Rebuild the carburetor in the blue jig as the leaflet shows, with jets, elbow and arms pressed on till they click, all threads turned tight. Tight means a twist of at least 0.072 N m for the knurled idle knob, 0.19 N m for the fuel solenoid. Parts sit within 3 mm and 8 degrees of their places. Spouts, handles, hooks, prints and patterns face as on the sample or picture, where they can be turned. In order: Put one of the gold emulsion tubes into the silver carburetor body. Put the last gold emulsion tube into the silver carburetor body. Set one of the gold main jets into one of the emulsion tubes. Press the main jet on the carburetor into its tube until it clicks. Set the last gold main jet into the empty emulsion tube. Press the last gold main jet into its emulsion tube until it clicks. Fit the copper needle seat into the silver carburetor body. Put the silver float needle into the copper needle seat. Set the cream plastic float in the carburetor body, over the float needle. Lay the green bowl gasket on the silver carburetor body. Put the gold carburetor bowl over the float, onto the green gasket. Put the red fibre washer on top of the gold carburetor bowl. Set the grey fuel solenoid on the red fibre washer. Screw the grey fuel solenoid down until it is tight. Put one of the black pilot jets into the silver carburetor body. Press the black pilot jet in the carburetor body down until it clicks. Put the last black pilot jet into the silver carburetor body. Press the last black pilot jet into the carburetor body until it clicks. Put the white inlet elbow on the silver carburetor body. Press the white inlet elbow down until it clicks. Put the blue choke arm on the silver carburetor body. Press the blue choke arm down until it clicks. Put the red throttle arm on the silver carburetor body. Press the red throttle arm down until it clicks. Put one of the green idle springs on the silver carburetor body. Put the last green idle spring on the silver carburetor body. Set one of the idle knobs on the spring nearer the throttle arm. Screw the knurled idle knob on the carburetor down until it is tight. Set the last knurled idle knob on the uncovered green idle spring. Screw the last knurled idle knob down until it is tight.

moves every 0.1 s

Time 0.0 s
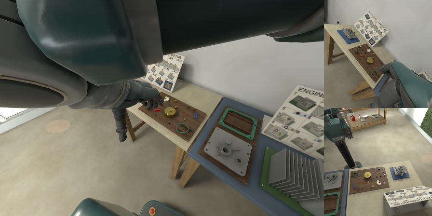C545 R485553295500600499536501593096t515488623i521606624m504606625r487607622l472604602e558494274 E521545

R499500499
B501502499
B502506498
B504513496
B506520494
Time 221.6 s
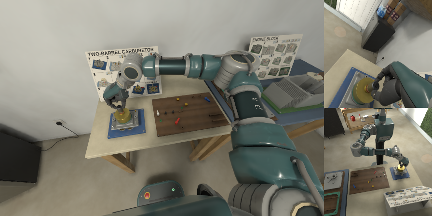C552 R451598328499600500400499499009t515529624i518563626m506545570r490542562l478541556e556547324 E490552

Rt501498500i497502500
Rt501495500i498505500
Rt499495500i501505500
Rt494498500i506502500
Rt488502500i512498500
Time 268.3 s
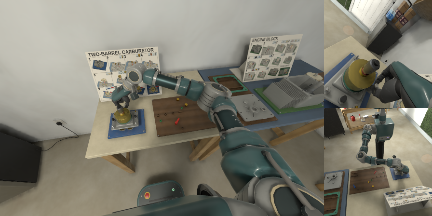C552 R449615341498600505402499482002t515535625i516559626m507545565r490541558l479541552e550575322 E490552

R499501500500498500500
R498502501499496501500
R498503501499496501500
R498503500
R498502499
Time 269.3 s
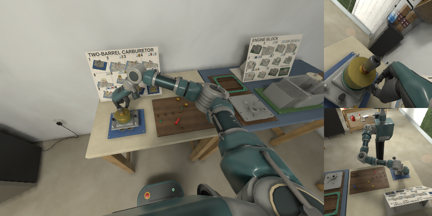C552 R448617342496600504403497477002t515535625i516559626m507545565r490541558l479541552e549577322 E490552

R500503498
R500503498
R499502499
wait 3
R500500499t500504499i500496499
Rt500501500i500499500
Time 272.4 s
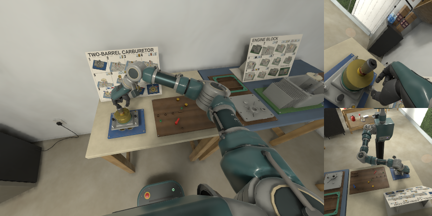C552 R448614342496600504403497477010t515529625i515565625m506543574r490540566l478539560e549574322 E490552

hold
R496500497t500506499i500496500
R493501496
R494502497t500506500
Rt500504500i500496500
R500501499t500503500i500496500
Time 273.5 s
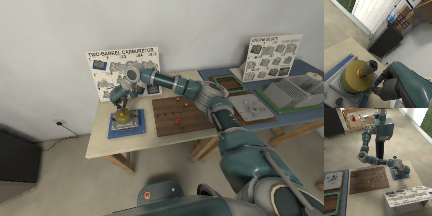C552 R446615341496600504403497477000t515540625i516555626m506543574r490540566l478539560e547575322 E490552

R499511499t500503499i500497499
R499515499t501509497i501492497m500500498r500501499l500500499
R498518499t501510497m500500497r500500497l501500497
R498520499m500500497r500500497
R499520500m500500497r500500497l501500497
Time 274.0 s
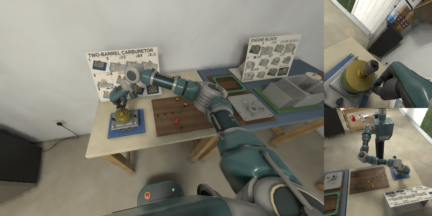C552 R445615342496600505403497477000t514540625i517550625m506543571r490540563l479539557e546576324 E490552

Rt502510497i501496498m500500497r500501498l500501498
Rt502509497i501497498r500501498
Ri501497498m500500498l500501499
Ri501497498
R499520500t501508497i501498498
Ri501498498
Ri501498498
Rt501508497i500499498
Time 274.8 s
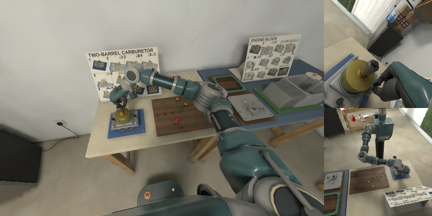C552 R445615343496600505403497477000t514539624i518549625m506543568r490541561l479540555e545576324 E490552

hold
Ri500498498
R498518499t501507498i501498499
R498508499t500501499i500502500m500500502r500500501l500500501
R498498499t500492500i499510501m500500504r500500502l500499503
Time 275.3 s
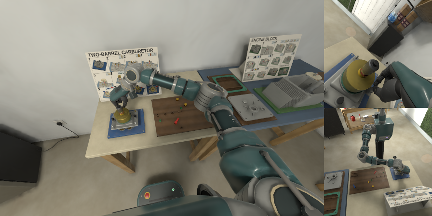C552 R446615342497600504403498477000t514539623i518553625m506543569r490541561l478540555e546576323 E490552

R501492500t500485501i498516501m500500506r500500504
R509488501l501499503
R524490503t500492501l500500502e522494499
R536494507t501498500i499502500r500500502
R546500511500499500500l500500501
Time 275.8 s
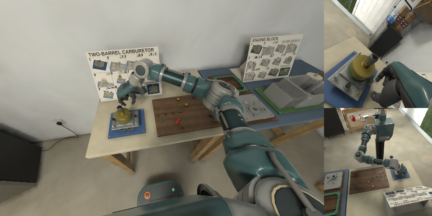C552 R458611344496600504403497477014t515526624i516568626m506543574r490541565l478539559e555573322 E490552

R552505512i499500500
R554506513500498499500t500501500
R554506513501497499500
R553505513501497499500e534499486
R553506513500497500500e532497486
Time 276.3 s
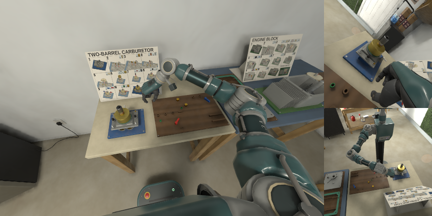C552 R487614352496600505404498473013t515527624i515568626m506543574r490541566l479539560e575575315 E490552

R554506513500497499500
R554506513501497499500
R554505513
R554505513501498499500
R554505514501497499500e518495488
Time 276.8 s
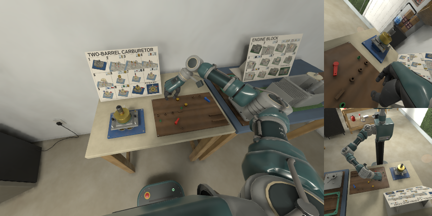C552 R513617359497600506405499469013t515527624i515568626m506543574r490541566l479539560e590574307 E490552

R553506513501497499500e515494490
R553505513501497500500
R554505512500497500500
R554506513500498499500
R553505513501498499500
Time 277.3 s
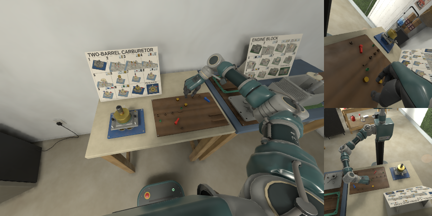C552 R545621368496600507407499464013t515527624i515568626m506543574r490541566l479539560e596572302 E490552

R553505513501497499500
R552505512501497499500e497494504
R546505510501498499500
R538505508501498499500
R525507505
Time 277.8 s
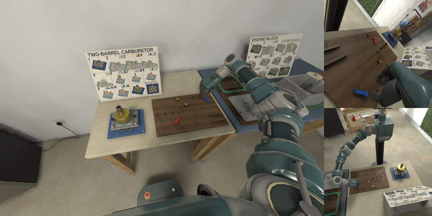C552 R570624374496600508409499459013t515527624i515568626m506543574r490541566l479539560e595570303 E490552

R514508503
R505506501
R501503499
hold
R499500498
hold
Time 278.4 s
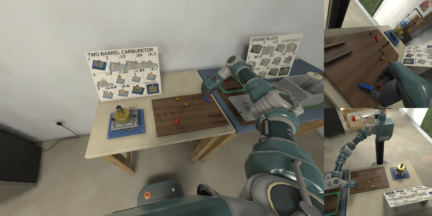C552 R573626375497600508409500459013t515527624i515568626m506543574r490541566l479539560e593571305 E490552

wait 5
R499498498
hold
R499499498
hold
R499500498
R500505498
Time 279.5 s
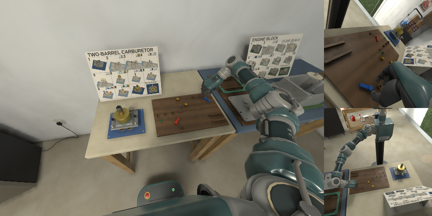C552 R573626375497600508409500459013t515527624i515568626m506543574r490541566l479539560e593571305 E490552

R501511498
R500513498
R499510498
R499506498
R499503498
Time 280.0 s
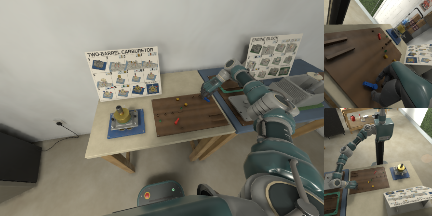C552 R573632375496600508409500459013t515527624i515568626m506543574r490541566l479539560e592573305 E490552

hold
hold
hold
Rt500503500i500496500
hold
Rt500503500i500496500
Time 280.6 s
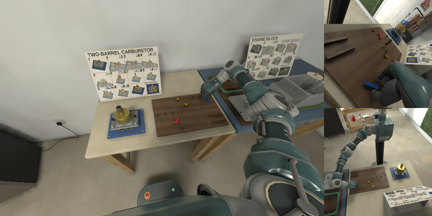C552 R573632375497600508409500459009t515530624i515565626m506543574r490541566l479539560e592573305 E490552

Rt500503500i500496500
Rt500503500i500496500
Rt500503500i500496500
Rt500503500i501496500
Rt500503500i501495500
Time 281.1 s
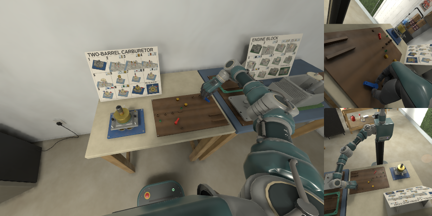C552 R573632375497600508409500459004t515533624i516561626m506543574r490541566l479539560e592573305 E490552

Rt500502499i500496498
Rt501506498i501492497m500500497r500500498l500500498
Rt501508498i501492497r500500497l501500497
Rt501509498m500500497
Rm500500497r500500497l501501497
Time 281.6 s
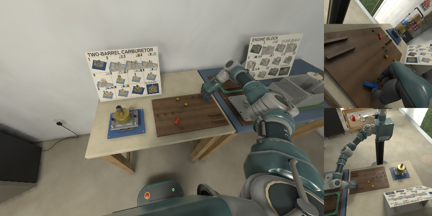C552 R573632375497600508409500459003t515533624i516559625m506544571r490541563l479539557e592573305 E490552

Rm500500497r500500497
Ri501492498m500500497l500500498
R498496498m500500497r500500497l500500498
R496490497
R489485496500503500500i501491497m500500497r500501497l500501498
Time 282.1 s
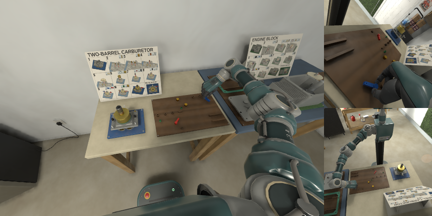C552 R572630375497600508408500460003t515534624i516559626m506544567r491541559l479540554e593573304 E490552

R478483493500507500500
R466482489500511500500m500500497r499501498l500501498e518495484
R456483486500515500500
R450484485500518501500
R448485484501518501500i501492497m500501499r500501499l500501499
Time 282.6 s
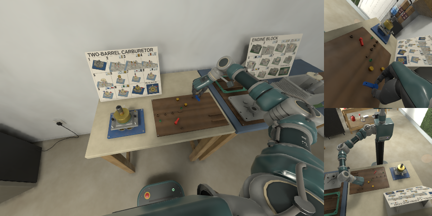C552 R551621369499600508401501484003t515533624i516558626m506544563r490542557l478541551e601571297 E490552

R449486484501518501500
R449486485500519501500
R449486485500519501500
R448485485500518501500e498495504
R448486484500518501500
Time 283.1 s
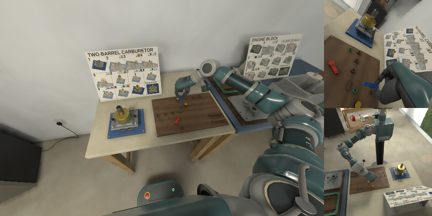C552 R527615361502600509401500514003t515533624i516558625m506545563r490542556l478542551e603569295 E490552

R448486485500518501500
R449486484500518501500
R449486484500519501500
R449486484500519501500
R448486484500519501500
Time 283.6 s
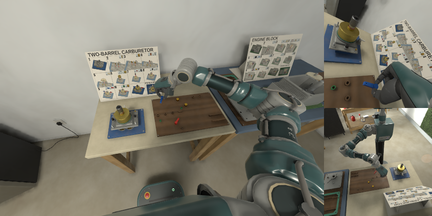C552 R498607353504600508413499549003t515533624i516558625m506545563r490542556l478542551e594569305 E490552

R448486485500518500500e462499528
R448486485500518500500e457498528
R449486484500519500500e450498527
R449486483500519501500e446498524
R449486484500518501500e441495521
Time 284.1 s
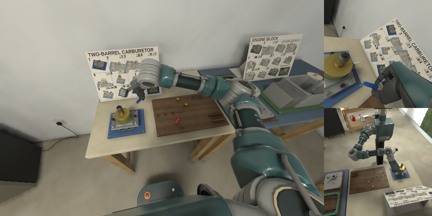C552 R471600345506600507434499575003t515533624i516558625m506545563r490542556l478542551e568569319 E490552

R449487484500518500500e437493517
R449487484500518500500e433491512
R449487484500518500500e433488507
R449491484500518500500e434488501
R450498484501518500500e437483496
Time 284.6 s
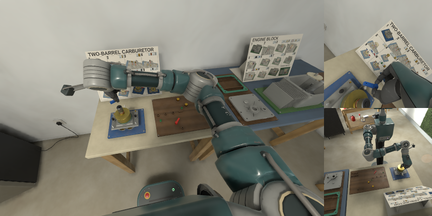C552 R444594337508600504463500593003t515533624i516558625m506545563r490542556l478542551e534563325 E490552

R458514487501518500500e446489492
R472533491501518500500e462494492
R486543495500519500500t501509497i501493498r500501500e474497493
R496540499500519501500e482503494
R500531500500516501500
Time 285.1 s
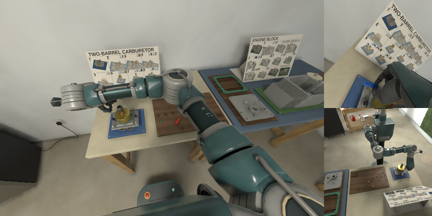C552 R434612334509600501497499600003t515534624i516559626m506545563r490543556l478542551e514560321 E490552

R500521499500513500500
R500512499500509500500
R501506499
R501502500
hold
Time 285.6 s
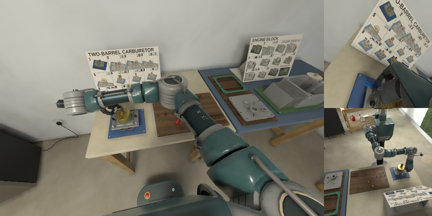C552 R434617334510600500507499600003t515534624i516559626m506545563r490543556l478542551e510564319 E490552

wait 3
R501500499
hold
R501500500
hold
hold
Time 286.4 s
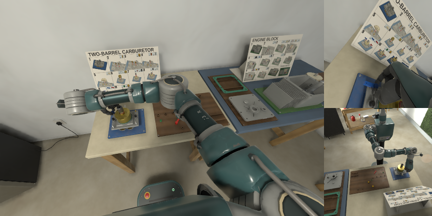C552 R434617334510600500507499600003t515534624i516559626m506545563r490543556l478542551e511564319 E490552

hold
R501500499
R502502499
R502503500500499500500
R501503500
R501502500
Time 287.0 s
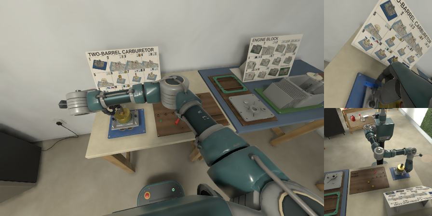C552 R435618335510600500506499600003t515534624i516559626m506545563r490543556l478542551e512565319 E490552

R501502500
R501502499
hold
R500502499
R500504499
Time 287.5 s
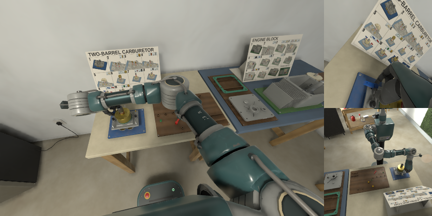C552 R435619335510600500506499600003t515534624i516559626m506545563r490543556l478542551e512565320 E490552

R500503499
R500501499
hold
hold
Rt500504499i501496499
R500500499t500499500i500499500
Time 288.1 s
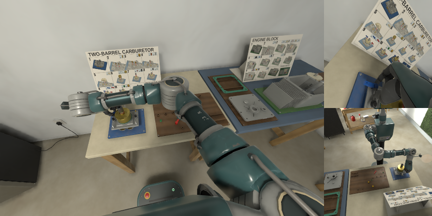C552 R435620335510600500506499600003t515534624i516559626m506545563r490543556l478542551e512566319 E490552

Ri500501500
Rt500499500i499502500
Rt500498500
Ri500502500
Rt500498500i500502500m500500501
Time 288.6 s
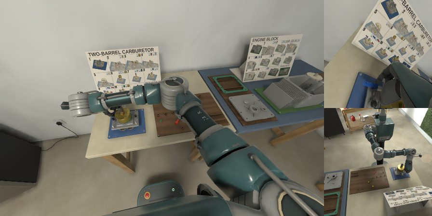C552 R435620335510600500506499600007t515531624i515561626m506545563r490543556l478542551e512566319 E490552

Rt500499500i500503499m500500502r500500503l500499501
Rm500499507r500498506l501498505
Ri500501500m500499504r500496505l500498504
Rm500499507r500498505l501498506
R500500499m500500505r500499505
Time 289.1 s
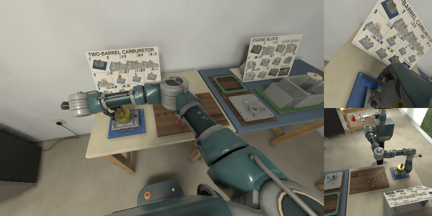C552 R435620335510600500506499600009t515530624i515565626m507544569r490540562l478540556e512566319 E490552

Rm500500505r500501503l501500504
Rr500500502l500500502
R500497499
R500494499
R500491499
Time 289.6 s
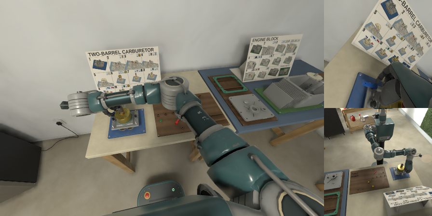C552 R435619335509600500506499600009t515530624i516564626m507544574r490540566l479539559e512566319 E490552

R500490499
R500491499
hold
R500498499
hold
hold
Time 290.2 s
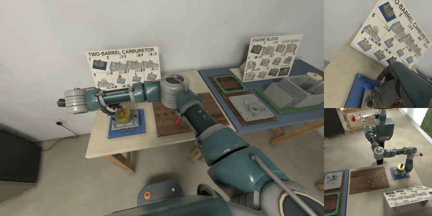C552 R435616335510600500506499600009t515530624i516564626m507544574r490540566l479539559e512564320 E490552

R501500503t500504501i500494500
R501501506
Rt500505500i501494500
R500501500t500506500i501494500
R500502499t500506500i501494500
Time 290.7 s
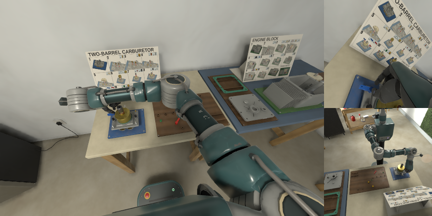C552 R435616336510600500506499600000t515535625i516557626m507544574r490540566l479539559e512564320 E490552

Rt500505500i501494500
R500501499t500506499i500496499
R500502499t500506498i501493498
R500505499t501510496i502490496m500500498r500500498l500501498
R500507499t501505499i501497499m500500497r500500497l501500497
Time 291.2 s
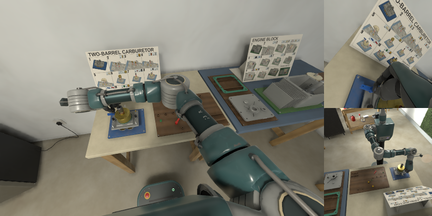C552 R435617337509600500506499600000t515540625i517551625m507544574r490540566l479539559e512565320 E490552

R500510499t501508498i500493498m500500497l501500497
R500513500t502513496i501488495m500500497r500500497l500500498
R501516500t502514495i502486494m500500497r500500497l500500498
R502519500t502503499i501498499m500500497r500500497l500500498
Rt502500500i500502501m499500500r500501500l500501500e500506499
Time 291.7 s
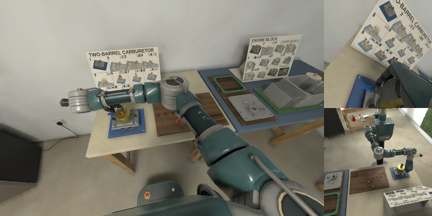C552 R434618338508600501506499600000t512542624i517551625m507544568r490540561l479539555e511566321 E490552

R503519501t504511496i503490496m500500502r500501502l500500501
Rt504511496i503485494m500500499r499501499l500501499
Rt504511496m500500497r500500497l501501498
R503516503i500488495r500500498
R503508504t504504499i498494497m500500501r500500501l501499501
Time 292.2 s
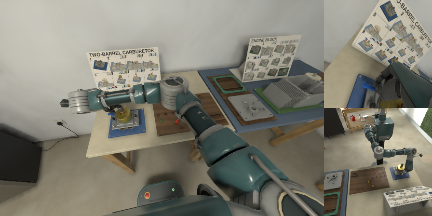C552 R434618337508600500506499600000t511545622i521549625m506544566r490541559l479541554e511566321 E490552

R503498504t504491501i497506500m500500505r500500503l501498503
R503491503t503484502i496515501m500500506r500500503l501498503
R501484499t503485502i497515501m500500506l500499503
R501472496501496500500t501490501r500500502
R500462496501491500500r500500502e507475505
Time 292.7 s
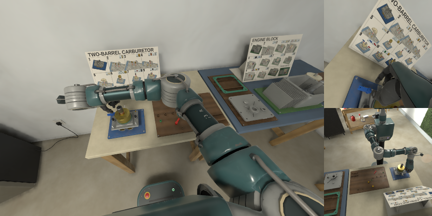C552 R435612336510600501504499600010t515529625i516565626m506544574r490541563l479538558e513562320 E490552

R500454498500487500500r500500502l500500501e511460507
R501449498500484500500r500500502l500500501e517459506
R510450497500483500500e525467506
R520458496499483500500l500501501e535478507
R534480495499483500500e548492508
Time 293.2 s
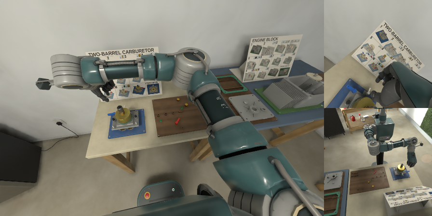C552 R439587336509600503476499597012t515527624i516566626m506544575r490540566l479539559e524544324 E490552

R545502495500483501500
R550519494500483500500
R549523494500483500500t500501500e563525499
R547525494499483500500
R546525494499483499500
